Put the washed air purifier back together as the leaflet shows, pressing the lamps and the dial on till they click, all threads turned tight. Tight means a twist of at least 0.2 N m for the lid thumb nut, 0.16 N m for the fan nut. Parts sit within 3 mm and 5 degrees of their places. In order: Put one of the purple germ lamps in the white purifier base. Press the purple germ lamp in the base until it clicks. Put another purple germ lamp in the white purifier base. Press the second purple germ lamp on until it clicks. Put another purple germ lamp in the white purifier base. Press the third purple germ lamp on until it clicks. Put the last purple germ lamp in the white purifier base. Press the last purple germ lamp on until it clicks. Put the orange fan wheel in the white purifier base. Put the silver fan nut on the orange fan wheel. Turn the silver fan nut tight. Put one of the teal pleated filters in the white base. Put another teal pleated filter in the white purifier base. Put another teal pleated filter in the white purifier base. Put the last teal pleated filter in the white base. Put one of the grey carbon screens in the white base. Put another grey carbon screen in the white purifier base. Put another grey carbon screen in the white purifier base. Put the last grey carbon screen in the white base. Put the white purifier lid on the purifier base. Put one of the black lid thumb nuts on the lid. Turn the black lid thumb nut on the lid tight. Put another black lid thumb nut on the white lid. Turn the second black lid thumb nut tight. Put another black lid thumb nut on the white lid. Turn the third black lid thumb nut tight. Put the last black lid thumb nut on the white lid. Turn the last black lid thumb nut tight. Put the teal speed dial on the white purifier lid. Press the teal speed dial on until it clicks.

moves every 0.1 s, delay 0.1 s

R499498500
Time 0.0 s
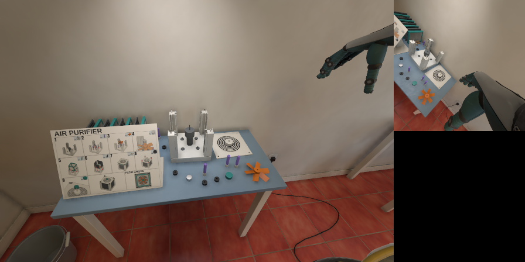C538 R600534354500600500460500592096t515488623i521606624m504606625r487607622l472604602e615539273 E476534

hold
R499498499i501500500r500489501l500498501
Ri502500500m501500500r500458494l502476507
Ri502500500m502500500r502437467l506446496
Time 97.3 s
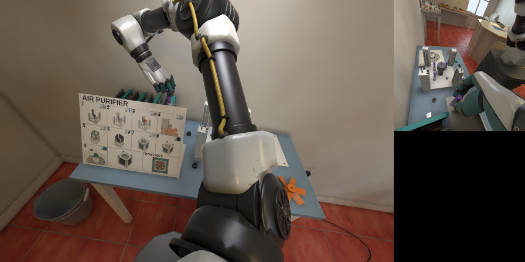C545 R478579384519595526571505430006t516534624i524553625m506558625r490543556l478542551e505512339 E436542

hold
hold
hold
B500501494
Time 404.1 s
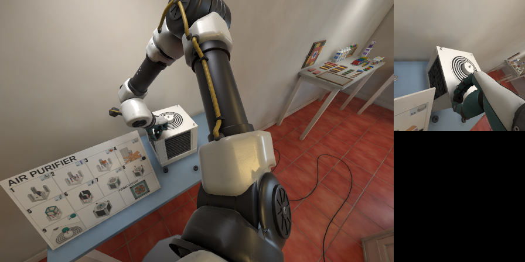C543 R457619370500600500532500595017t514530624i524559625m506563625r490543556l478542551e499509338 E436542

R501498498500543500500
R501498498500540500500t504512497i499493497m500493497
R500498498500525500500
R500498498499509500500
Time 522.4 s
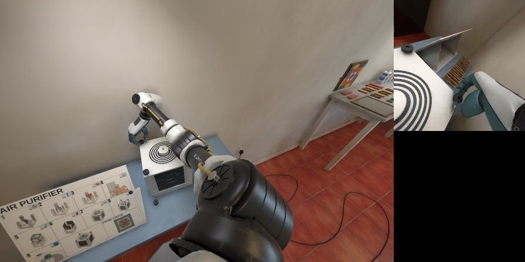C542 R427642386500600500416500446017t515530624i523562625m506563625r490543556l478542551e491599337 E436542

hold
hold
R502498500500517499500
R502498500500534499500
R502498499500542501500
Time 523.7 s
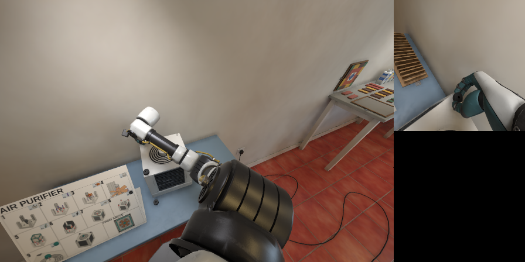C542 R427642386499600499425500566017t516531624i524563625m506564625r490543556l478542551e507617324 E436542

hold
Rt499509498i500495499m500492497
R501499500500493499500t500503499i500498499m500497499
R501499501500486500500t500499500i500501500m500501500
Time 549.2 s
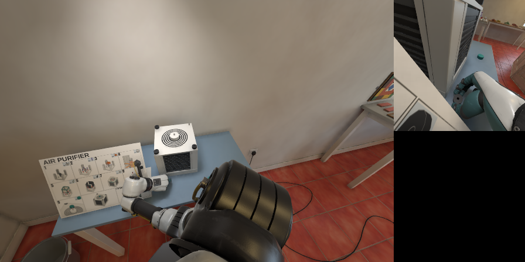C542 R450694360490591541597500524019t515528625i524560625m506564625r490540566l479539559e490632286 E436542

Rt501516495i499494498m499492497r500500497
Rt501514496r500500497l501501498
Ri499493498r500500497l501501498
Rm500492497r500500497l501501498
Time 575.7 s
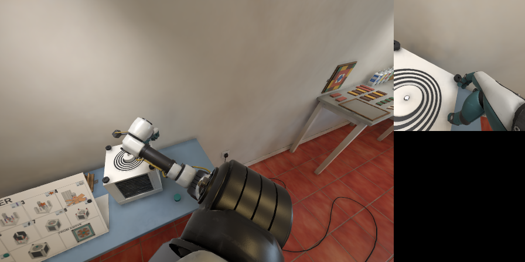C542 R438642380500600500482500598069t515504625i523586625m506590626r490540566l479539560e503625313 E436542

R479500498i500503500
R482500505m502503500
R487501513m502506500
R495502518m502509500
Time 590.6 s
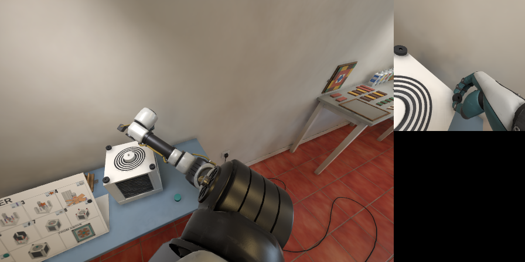C542 R432642393499600500459500591016t515531624i525560625m506563626r490543556l478542551e502618322 E436542

R501497498500528499500
R501497497500529499500
R501497497500529499500
R501497498499528499500
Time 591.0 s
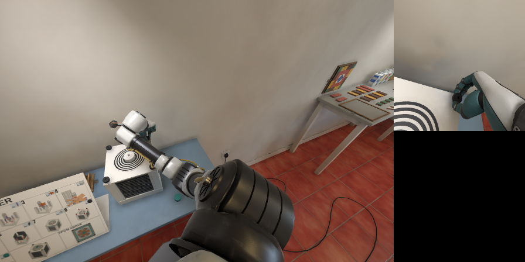C542 R432642393499600501499499600016t515531624i525561625m506563626r490543556l478542551e491619317 E436542

R501497498499528499500
R501497497500523499500
R501497497500512499500
hold
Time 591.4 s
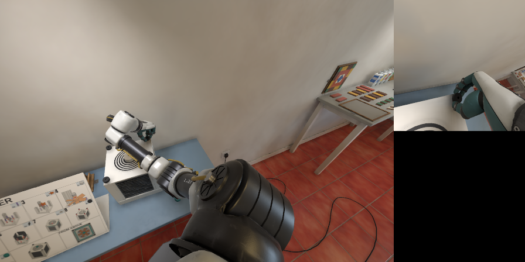C542 R432642394500600501538499593016t515531624i525561625m506563626r490543556l478542551e480615315 E436542

hold
Rt503522492i497489496m500487494
Rt501509498i499496499m500495498
Rt500499500i500501500m500501500
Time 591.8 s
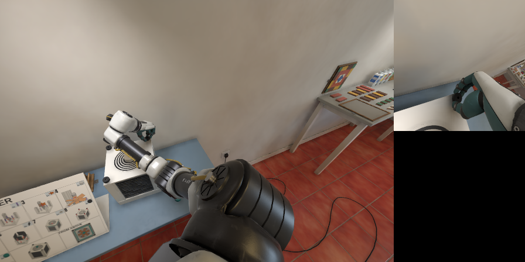C542 R432642393500600501541499591016t516531624i525561625m506563626r490543556l478542551e479614315 E436542

Rt499497500i500503500m499503500
Rt499495500i500504500m499504500
Rt499494500i499507500m500506500r500498503l500499501
Rt500496500i499507499r500498506l501498505
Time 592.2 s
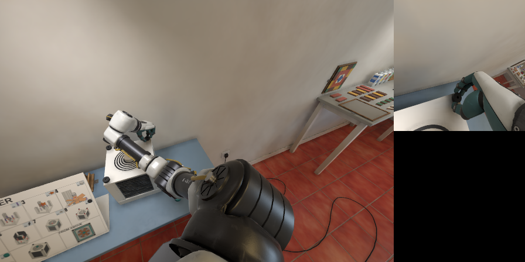C542 R432642393500600501540499591023t515527624i525565626m506566626r490543556l478542551e479614316 E436542

Ri499503499m501502499r500498506l500499504
R500498499500497500500i499500500r500500503l500499503
R500498499500481500500i500499501r500500502l501498503
R501499499500462500500r500500502l501498503
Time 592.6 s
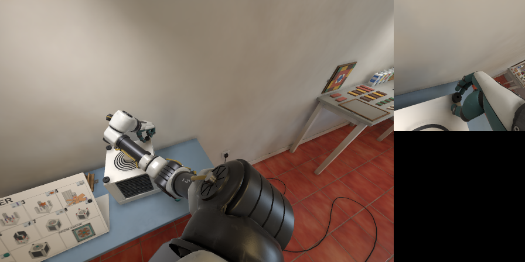C542 R432642394500600500539500592031t515524624i524570625m506570625r491540562l478540555e479614316 E436542

R502499499500453500500
R501498499500450501500r499500502
R500498498499450501500r499500502l500501501
R500498498500450500500r500500502
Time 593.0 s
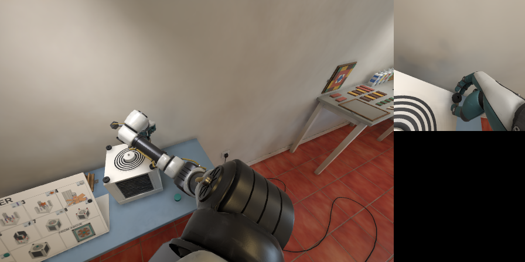C542 R432642394500600500477500597031t515523624i524570626m507570625r490540564l479538558e496619320 E436542

R499497498500450501500l500501501
R499497498499450501500
R500497499499452501500l500500501
R500497500500454501500
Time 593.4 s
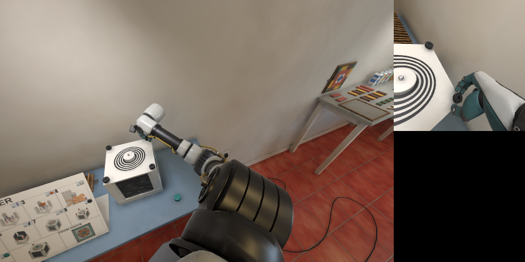C542 R432642393501600500417501556031t515523624i524570626m507570625r490540566l479539559e511612330 E436542

R500498499500456501500
R500498499500457500500
R500498499500460500500
R500497498499466501500
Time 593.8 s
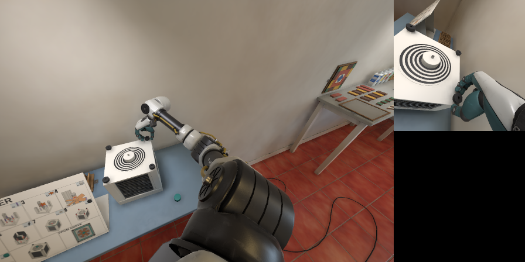C542 R432642394501600500400501492031t515523624i524570626m507570625r490540566l479539560e506603337 E436542

R500497499500473500500
R501498499500475500500
R501498498500479500500
R501497497501488500500
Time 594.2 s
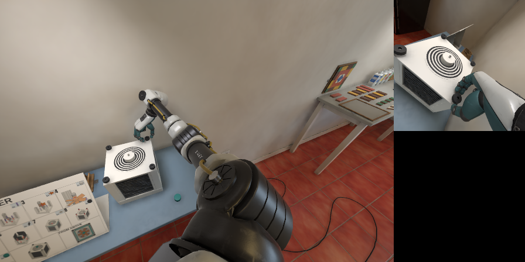C542 R432642394500600499413500450031t515523624i524570626m507570625r490540566l479539560e490593340 E436542

R501497497501496500500
hold
hold
Rt500504500i500494499m500496500
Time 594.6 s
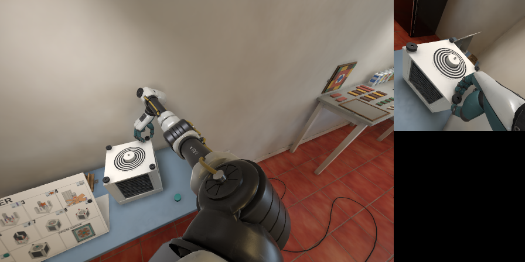C542 R432642394500600500420500441031t515523624i524570626m507570625r490540566l479539560e485589340 E436542

hold
Ri500494500m500496501
Rt500503500i500496500m500496500
R501498497t500499500i500496500m500495500
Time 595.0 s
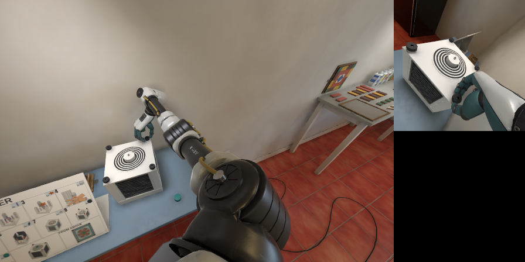C542 R432642394500600500419500441023t515527624i524564625m507566625r490540566l479539560e485589340 E436542

Ri499500500m500495500
Ri500501500m500495500
Rt500507499i499496499m500497499
Rt501517495i499491497m499493496r500500497l501500498
Rt501518495
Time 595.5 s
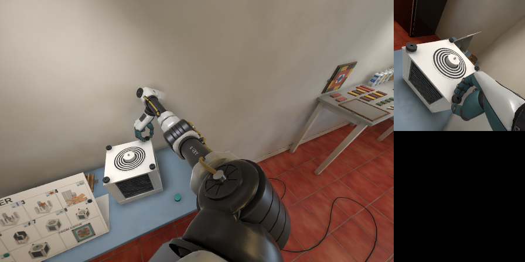C542 R432642394500600500419500441021t515526624i524562625m507561626r490540566l479539560e485589340 E436542

Rt502519494i499491497m499491496r500500497l501500497
Rt503519495i498490497r500500497l501500497
R501497498500502500500
R501497498500507500500r500500497l500500498
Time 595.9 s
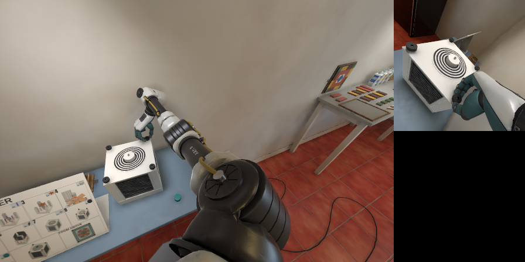C542 R432642394500600500419500441017t514529624i524561625m506561625r490540562l479539556e485589340 E436542

R501498498500513500500i499489496r500500497l500500498
R501498498500521500500
R502498498500526500500t502519494r500501497l500501498
R502498497500528500500t503521493i498488496m500490496
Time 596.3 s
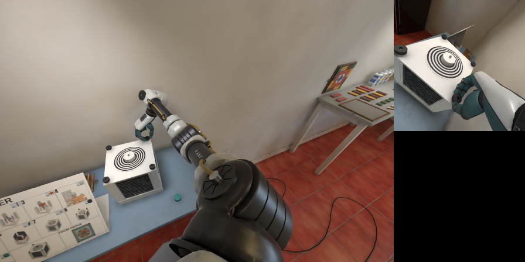C542 R432642394500600499410500457017t515529624i524561625m506561625r491540559l479539554e494596339 E436542

R501498497500528500500t504524492i497487496m500488495r499501498
R501498497500528500500t505527490i497485495m500487494r499501499l500501499
R501498497500528500500m499486493
R501498497500528500500i497485494r500501499l500501499
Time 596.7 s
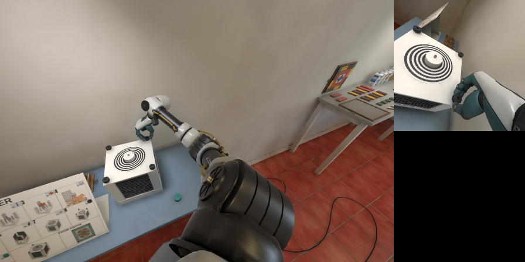C542 R432642393500600499400500498017t513529624i524561625m507561625r490541557l479540552e508604336 E436542

R501498497500528500500t506527490r500501499l500501499
R501498497500528500500
R501498497500528499500
R501498498500528499500
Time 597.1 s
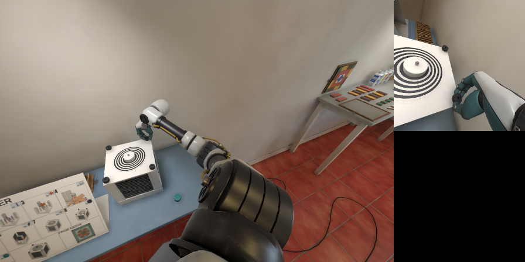C542 R432642393499600499408500538016t513530624i523561625m506561625r490542556l478542551e513609332 E436542

R501498497500528499500
R501498497500529499500
R500498497500529499500
R500498497500528499500
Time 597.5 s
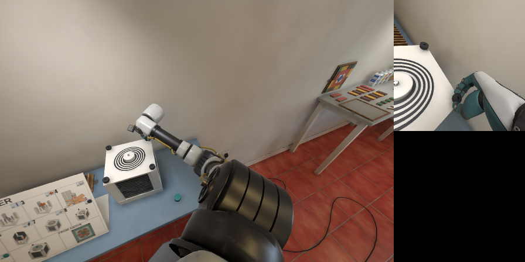C542 R432642393500600499431500572016t514530624i523562626m506561625r490542556l478542551e509615327 E436542

R500498497500528499500
R500498497500528499500
R500498497500529499500
R500498497500528499500
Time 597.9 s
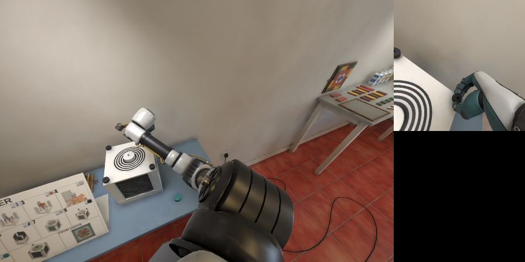C542 R432642393499600499467500594016t514530624i523562626m506561625r490542556l478542551e499618321 E436542

R500498497500528499500t506526490i498483493m500487494r500501500
R500498497500528499500
R500498497500529499500
R500497497500529499500
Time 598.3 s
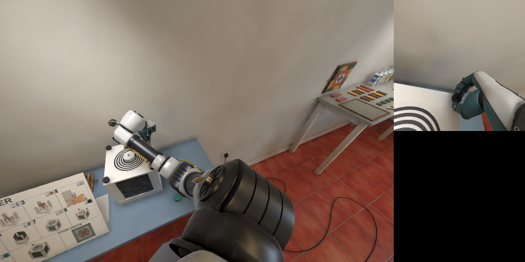C542 R432642394499600500507500600016t515530624i525561625m506561625r490543556l478542551e488618317 E436542

R499497497499525499500
R499497497499514499500
hold
R500497497500500500500
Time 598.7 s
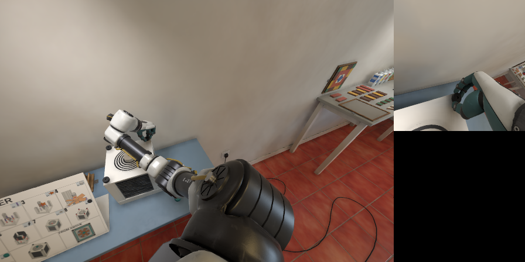C542 R432642394500600500540500592016t516530624i525562625m506561625r490543556l478542551e479614316 E436542

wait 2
Rt502518494i497488496m500492496
Rt500504499i499497499m500498499
Rt500498500i500501500m500501500
Rt500497500i500503500m500503500
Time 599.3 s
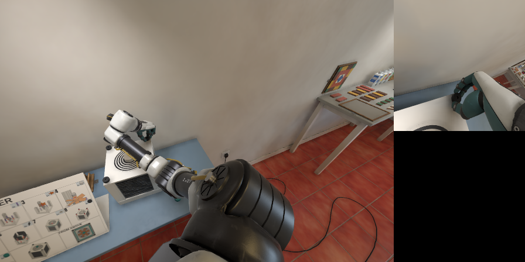C542 R432642394500600500540500592018t516529624i525563626m507562625r490543556l478542551e479614316 E436542

Rt500494500i500507500m500507500r500500501l500500501
Ri499507499m500507499r500497503l500498504
Rt500497501i499504500r500498506l500499503
Rt499500500m500502500r500500504l501498505
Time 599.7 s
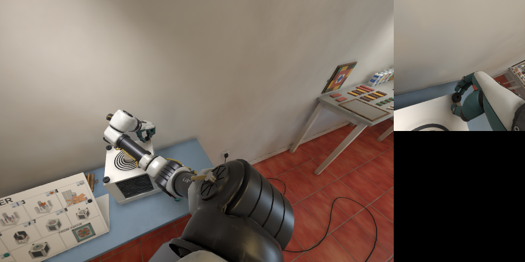C542 R432642393500600500540500592031t516523624i524570625m507569625r490541558l478540553e479614316 E436542

R500499499500494500500i500499500r500500503l501500503
R500499500500476500500i500499500r500500502l500500503
R501499499500459500500m500499500r500500502l500500502
R502497499500451501500r500500502
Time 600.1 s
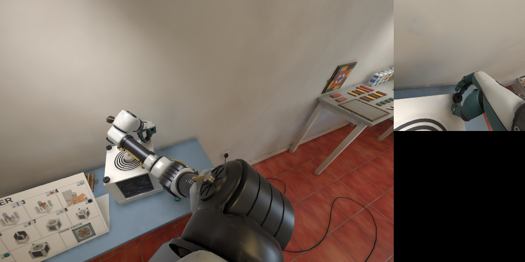C542 R432643394500600499518501598031t515524624i524570625m507570625r490541563l478540557e483616316 E436542

R502497499500449501500r500500502
R501498499501450501500l501500501
R500498498500449501500r500500502
R500498498500449500500r500499501
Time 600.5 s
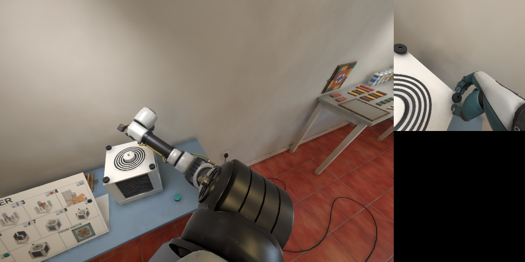C542 R432643394500600500446501584030t515524624i524570625m507569625r490541565l479540559e502618323 E436542

R500497499500450501500r500499501
R500498499500454501500
R500497500500455501500
R500498499499456501500
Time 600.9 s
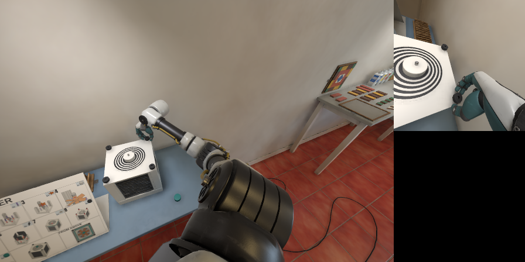C542 R432643393501600500404501528030t515524624i524570625m507569625r490540566l479540559e512609333 E436542

R500497500500457501500
R500498499500462500500
R500498498500469500500
R500497498500474500500
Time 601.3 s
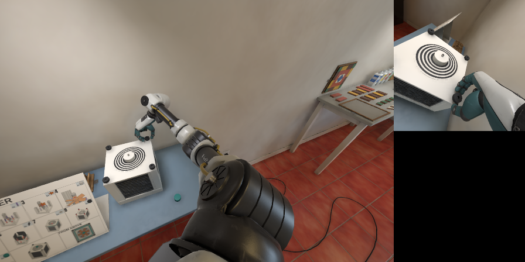C542 R432643394500600499405500469030t515524624i524570625m507569625r490540566l479540559e500600338 E436542

R501498499501476500500
R501497498501481500500
R501497497500490500500
hold
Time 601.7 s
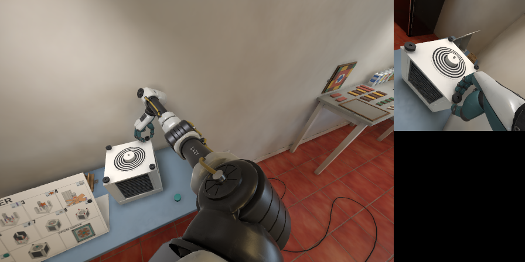C542 R432642394500600500419500441030t515524624i524570625m507569625r490540566l479540559e486590340 E436542

hold
Rt500504500i500495500m500496500
hold
Ri500494500m500495500
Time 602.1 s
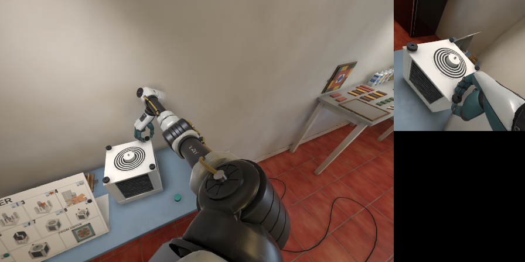C542 R432642394500600499419500441026t515526624i524567626m507567625r490540566l479540559e485588340 E436542

Rt500503500i500494500m500495500
Rt500503500i500499500m500495500
Rt500499500i499498499m499500500
Rt501509498i499494498m499496498r500500499
Rt502519494i498489497m499492496r500500497l500500497
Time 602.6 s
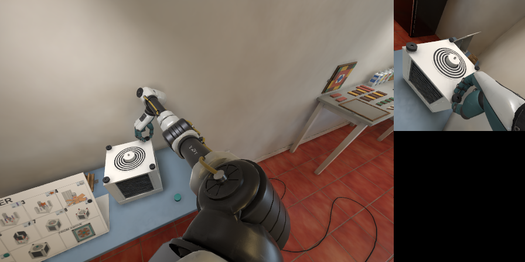C542 R432642394500600500419500441021t515528624i524563625m506564625r490540566l479540559e485588340 E436542

Rt502520493i498488496m500491496
Rt502520493i498488496m500491496r500500497
Ri498487496r500500497l501500498
R501498498500505500500m500490496r500500497l501501498
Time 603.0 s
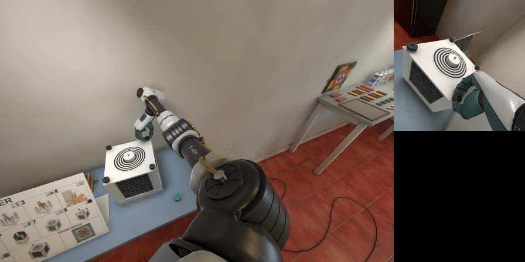C542 R432643394500600499419500441016t515531624i524562625m506562624r490540563l479540556e485589340 E436542

R501498498500512500500t502520493r500500497l500501498
R502498498501519500500t502522492i497487495r500500497l500500498
R502498498501525500500t503525491i497485495m499489496l500500498
R501498498500527500500t503526490m499488495r500501498l500501498
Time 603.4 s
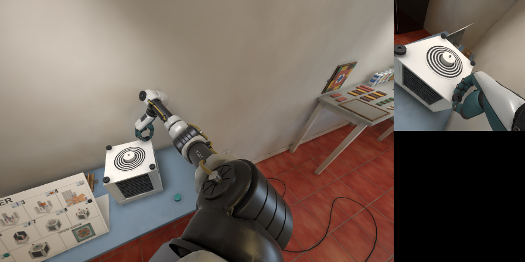C542 R432643394500600500409500459016t514531624i524562625m506562625r491540559l479540553e493595339 E436542

R501498498500528500500i497484494m500487494
R501498498500528500500t504526490m500487494r499501499l500501499
R501498498500528500500r499501499l500501499
R501498498500528500500
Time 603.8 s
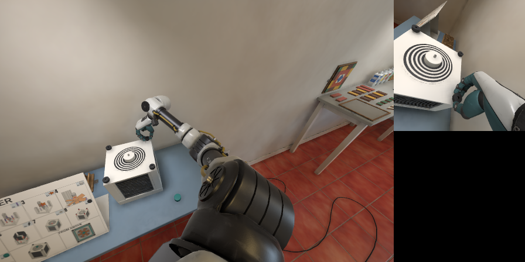C542 R432643394500600499400500499016t513531624i524561625m506562625r490541557l478542552e507603337 E436542

R501498498500528500500
R501498499500528500500t506526489r500501499
R501498499501528500500
R501498498501528500500
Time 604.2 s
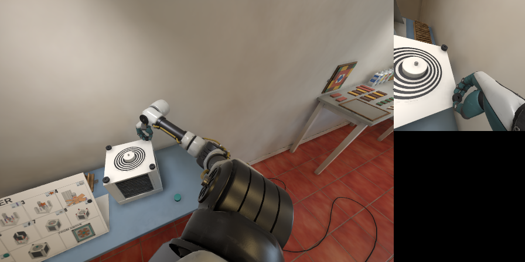C542 R432643394500600499408500540015t514531624i524561625m506562625r490542556l478542551e513609333 E436542

R501498498500528500500
R500498499500528499500
R501497498500528499500
R501497498500528500500
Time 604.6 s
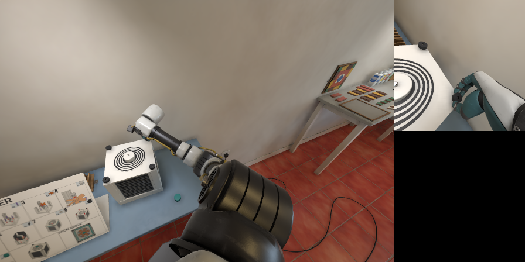C542 R432643394500600500433500574015t515531623i524562625m506562625r490542556l478542551e510614327 E436542

R501498499500528500500
R501497498500528499500
R501497498500528499500
R500498499500528499500
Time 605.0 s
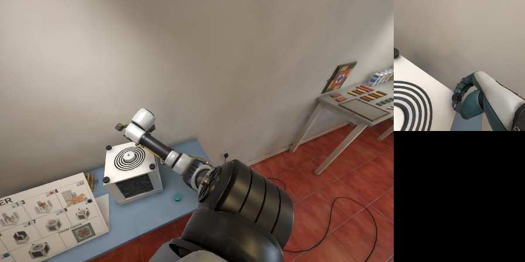C542 R432643394499600500469500595015t516531623i525562626m506562625r490542556l478542551e501618321 E436542

R501497499500528499500t502526490i496483494r500501500
R501497498500528500500
R501498499500528500500
R501498499500528499500
